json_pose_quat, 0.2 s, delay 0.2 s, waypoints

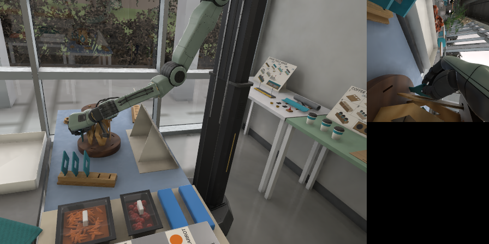R 666 -141 870, -16 -68 -72, 97 -26 2, 0, tips 19 46 148, 30 65 149, 7 63 150, -13 51 68. Base. Camera 869 970 1486, -53 -73 -44, -84 54 11
{"arm": {"position": [0.666, -0.141, 0.870], "rotation": [0.237, 0.737, 0.562, -0.291], "gripper": 0.000, "thumb": [0.019, 0.046, 0.148], "index": [0.030, 0.065, 0.149], "middle": [0.007, 0.063, 0.150], "ring": [-0.013, 0.051, 0.068]}, "base": [0.000, 0.000, 0.000]}

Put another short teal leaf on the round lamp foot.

{"arm": {"position": [0.665, -0.143, 0.868], "rotation": [0.236, 0.739, 0.560, -0.291], "thumb": [0.020, 0.064, 0.142], "index": [0.029, 0.058, 0.147], "middle": [0.007, 0.054, 0.145]}, "base": [0.001, 0.000, 0.000]}
